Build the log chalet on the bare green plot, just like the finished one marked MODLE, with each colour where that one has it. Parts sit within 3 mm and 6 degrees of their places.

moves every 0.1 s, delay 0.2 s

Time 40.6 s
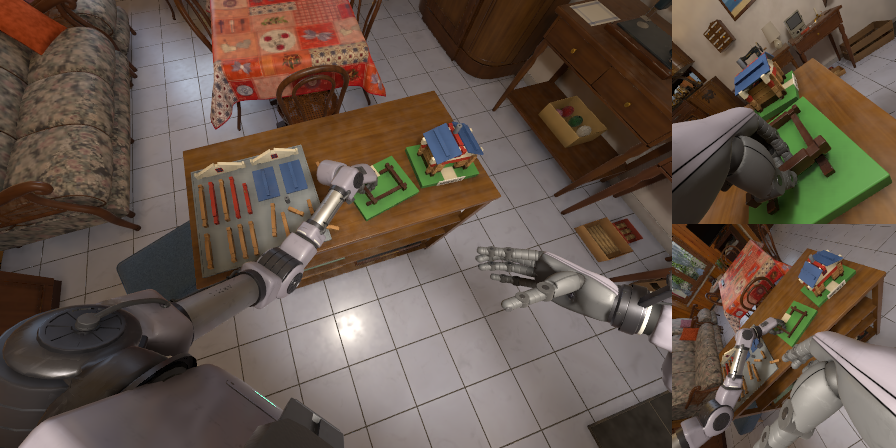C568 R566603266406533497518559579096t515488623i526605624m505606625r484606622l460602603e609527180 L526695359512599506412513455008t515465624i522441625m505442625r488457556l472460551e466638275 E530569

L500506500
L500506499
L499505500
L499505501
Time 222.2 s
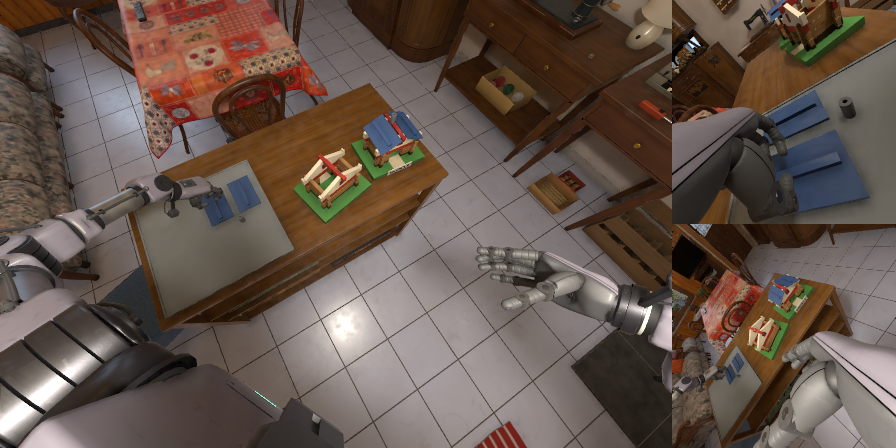C569 R568602265406533497518559579096t515488623i526605624m505606625r484606622l460602603e611526179 L387699349500600500428500430011t516472609i523435610m505456574r489460566l473462560e366603268 E530569

L500511500
L500508500t500498500i500502500
Lt500495500i500505500
L500501500500501500500t500495500
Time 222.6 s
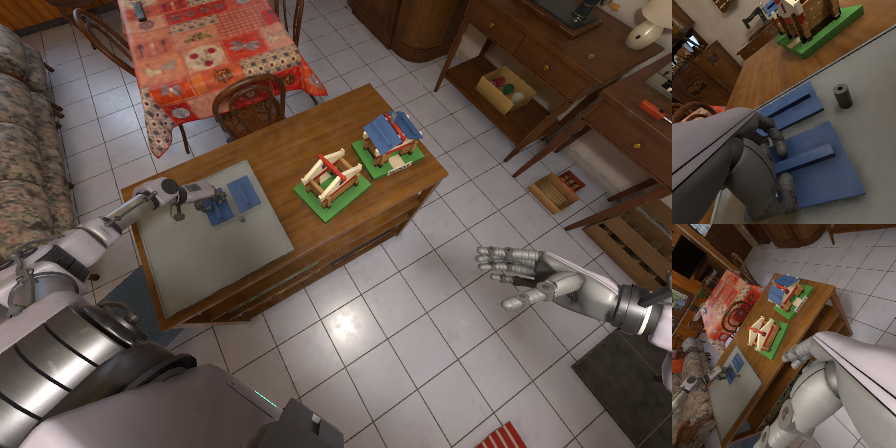C569 R568602265406533497518559579096t515488623i526605624m505606625r484606622l460602603e611526179 L387705349500600500428500430011t516472609i522436610m505456574r489460566l473462560e369610267 E530569

Li500505500
Li500505500
L500500500500499500500t500498500i500505500
Lt500502500i500501500
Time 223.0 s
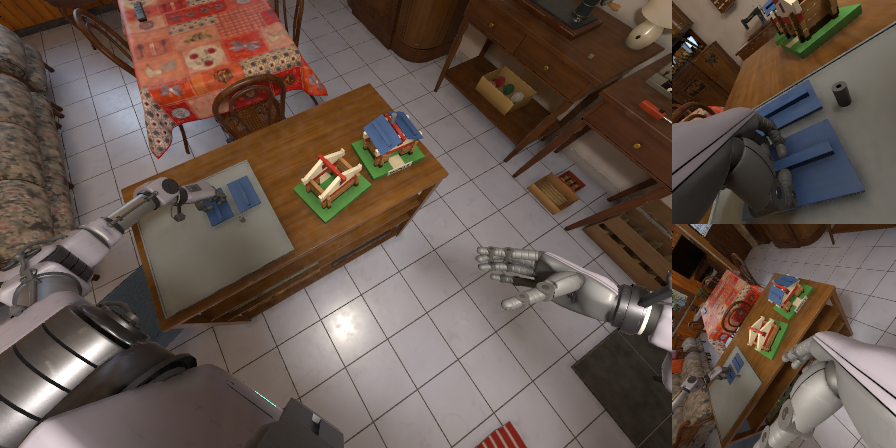C569 R568602265406533497518559579096t515488623i526605624m505606625r484606622l460602603e611526179 L387705349500600500428500431003t516467608i522441609m505456574r489460566l473462560e369610267 E530569

Lt501496497i500505496m500500498r500500499l500500499
L500498499t501489494i499510493m500500497r500500497l500500497
L500489500t502484492i499513491m500500497
L501478501i499513492m500500497r500500497l500500498
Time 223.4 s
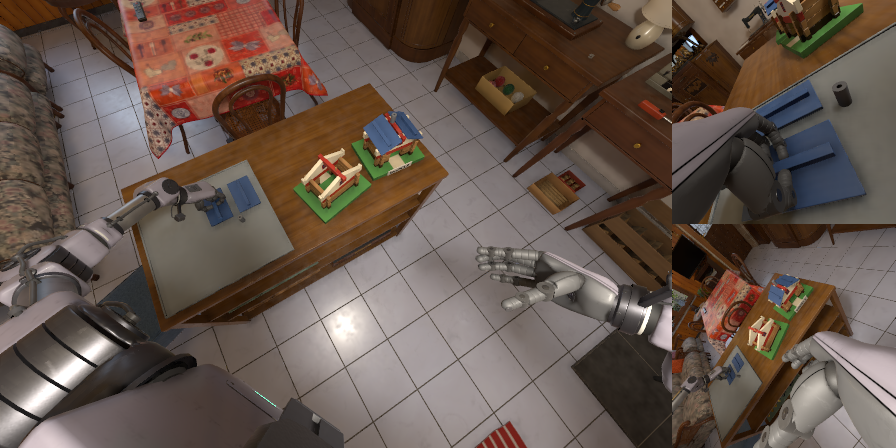C569 R568602265406533497518559579096t515488623i526605624m505606625r484606622l460602603e611526179 L387705348500600500428500430002t516467607i522443609m505456573r489460565l473462558e369609267 E530569

L505465503499501500500t503484493i499515491m500500497r500500497l500500498
L512458504498501501500m500500497r500500497l500500498
L517464505496499503500t502485493m500500497r500500497l500500498
L520476505496498504500m500500497r500499497l500499498
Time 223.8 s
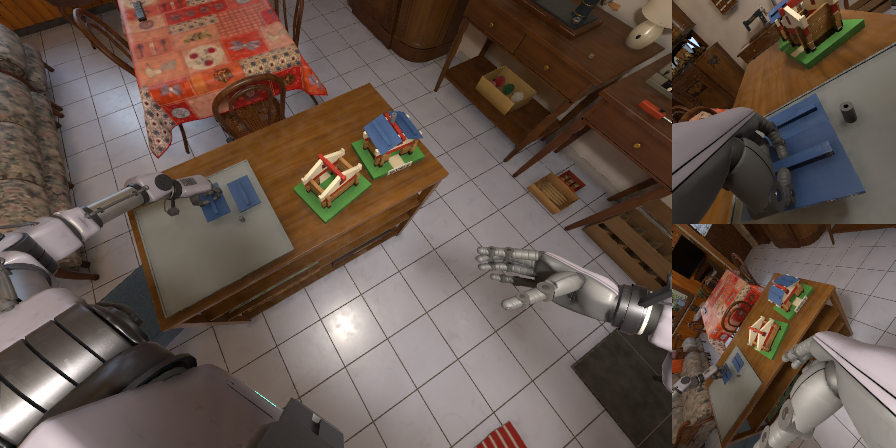C569 R568602265406533497518559579096t515488623i526605624m505606625r484606622l460602603e611526179 L390690350499600499428498431001t516466608i522443609m505456569r489460561l473462555e362591272 E530569

L522483506498497505500
L524484507500496506500m500500497r500499498l500499498
L532482507501497502500
L539480508
